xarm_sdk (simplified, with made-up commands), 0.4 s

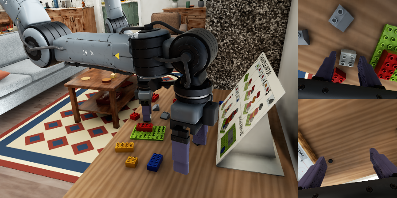R 601 -240 958, 0 0 -100, 0 100 0, 94. L 257 147 777, -1 0 -100, 40 -92 0, 48. Base. Camera 743 -628 1266, -48 78 -41, 86 50 -5
right.set_servo_cartesian([600.6, -239.7, 958.0, -180.0, 0.0, 180.0])
right.set_gripper_position(850)
left.set_servo_cartesian([256.8, 147.0, 777.1, -180.0, 0.3, 23.3])
left.set_gripper_position(437)
base.move(0.0, 0.0, 0.0)

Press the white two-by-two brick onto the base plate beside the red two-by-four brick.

right.set_servo_cartesian([600.5, -239.8, 957.9, -180.0, 0.0, 180.0])
left.set_servo_cartesian([256.5, 146.1, 769.4, -180.1, 0.3, 23.3])
left.set_gripper_position(75)
base.move(0.1, 0.0, 0.0)
